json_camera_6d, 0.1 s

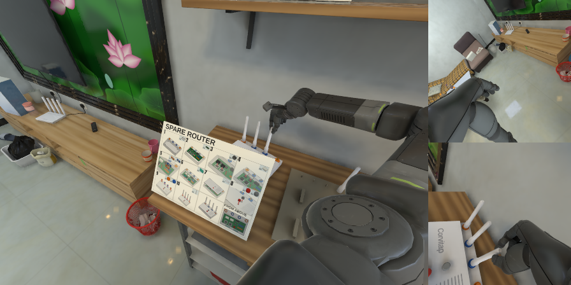R 258 -58 768, -2 73 68, -4 -68 73, 0, tips 15 36 124, 17 57 126, 6 45 69, -10 42 61, -22 40 57. L -513 235 45, -1 75 66, 76 44 -48, 96, tips 15 12 123, 21 -106 124, 4 -106 125, -13 -107 122, -28 -104 102. Base. Head -39 40. Camera 639, 1 -75 -66
{"right": {"position": [0.258, -0.058, 0.768], "rotation": [-0.999, 0.007, -0.043, -0.036, -0.683, 0.729], "gripper": 0.000, "thumb": [0.015, 0.036, 0.124], "index": [0.017, 0.057, 0.126], "middle": [0.006, 0.045, 0.069], "ring": [-0.010, 0.042, 0.061], "little": [-0.022, 0.040, 0.057]}, "left": {"position": [-0.513, 0.235, 0.045], "rotation": [0.652, -0.494, 0.576, 0.758, 0.438, -0.483], "gripper": 0.096, "thumb": [0.015, 0.012, 0.123], "index": [0.021, -0.106, 0.124], "middle": [0.004, -0.106, 0.125], "ring": [-0.013, -0.107, 0.122], "little": [-0.028, -0.104, 0.102]}, "base": [0.000, 0.000, 0.000], "head": [-0.686, 0.700]}

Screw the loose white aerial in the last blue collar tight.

{"right": {"position": [0.257, -0.057, 0.768], "rotation": [-0.999, 0.007, -0.043, -0.036, -0.683, 0.730], "gripper": 0.000, "thumb": [0.019, 0.034, 0.124], "index": [0.016, 0.060, 0.126], "middle": [0.006, 0.045, 0.070], "ring": [-0.010, 0.042, 0.061], "little": [-0.021, 0.040, 0.056]}, "left": {"position": [-0.514, 0.235, 0.045], "rotation": [0.652, -0.494, 0.576, 0.758, 0.438, -0.483], "gripper": 0.096, "thumb": [0.015, 0.012, 0.123], "index": [0.021, -0.106, 0.124], "middle": [0.004, -0.106, 0.125], "ring": [-0.013, -0.107, 0.122], "little": [-0.028, -0.104, 0.102]}, "base": [0.000, 0.000, 0.000], "head": [-0.686, 0.700]}
